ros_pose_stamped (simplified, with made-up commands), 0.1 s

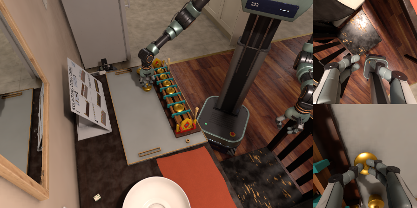R 422 -539 802, 0 0 -100, 57 -82 0, 7, tips 0 -12 146, 12 11 147, -12 14 147. L 523 259 967, -1 1 -100, 8 -100 -1, 24, tips 0 21 145, 12 -20 147, -12 -20 146. Base. Camera 1272 -36 1800, -56 -29 -77, -46 89 0
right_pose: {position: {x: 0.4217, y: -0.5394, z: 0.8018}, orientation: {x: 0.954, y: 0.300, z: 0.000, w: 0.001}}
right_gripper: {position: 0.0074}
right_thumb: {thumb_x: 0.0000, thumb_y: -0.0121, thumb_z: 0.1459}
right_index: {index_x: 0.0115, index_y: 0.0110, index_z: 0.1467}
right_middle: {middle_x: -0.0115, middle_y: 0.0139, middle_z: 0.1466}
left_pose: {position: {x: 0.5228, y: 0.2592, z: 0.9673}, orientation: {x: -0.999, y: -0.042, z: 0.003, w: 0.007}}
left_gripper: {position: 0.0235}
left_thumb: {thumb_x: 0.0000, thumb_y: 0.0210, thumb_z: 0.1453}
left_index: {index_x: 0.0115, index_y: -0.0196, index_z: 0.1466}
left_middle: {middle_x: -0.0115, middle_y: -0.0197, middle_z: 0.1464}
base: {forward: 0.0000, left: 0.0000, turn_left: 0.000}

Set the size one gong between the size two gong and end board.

right_pose: {position: {x: 0.4207, y: -0.5403, z: 0.8011}, orientation: {x: 0.954, y: 0.300, z: 0.000, w: 0.000}}
right_gripper: {position: 0.0000}
right_thumb: {thumb_x: 0.0000, thumb_y: -0.0063, thumb_z: 0.1439}
right_index: {index_x: 0.0115, index_y: 0.0086, index_z: 0.1459}
right_middle: {middle_x: -0.0115, middle_y: 0.0106, middle_z: 0.1457}
left_pose: {position: {x: 0.5229, y: 0.2591, z: 0.9672}, orientation: {x: -0.999, y: -0.042, z: 0.004, w: 0.007}}
left_gripper: {position: 0.0242}
left_thumb: {thumb_x: 0.0000, thumb_y: 0.0212, thumb_z: 0.1457}
left_index: {index_x: 0.0115, index_y: -0.0203, index_z: 0.1462}
left_middle: {middle_x: -0.0115, middle_y: -0.0194, middle_z: 0.1466}
